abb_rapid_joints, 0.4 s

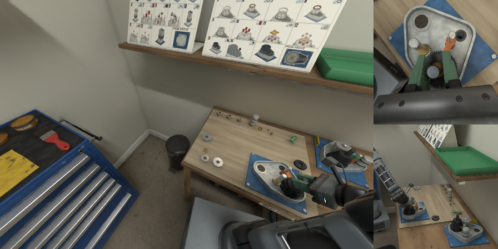R joints 61 2 132 46 70 46, 304 -180 913, 49 51 -71, 73 -69 1, 24. Torso joints 379. Base. Camera 17 188 1408, 67 19 -72, 28 -96 0
MoveAbsJ [61.0,2.3,131.9,45.8,70.0,46.2], vmax, fine, tool0;
g_MoveTo 23.5;
Set_torso [379.4];
Set_base [0.0,0.0,0.0];

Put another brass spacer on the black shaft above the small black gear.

MoveAbsJ [61.2,2.6,132.2,46.0,69.8,45.7], vmax, fine, tool0;
g_MoveTo 63.5;
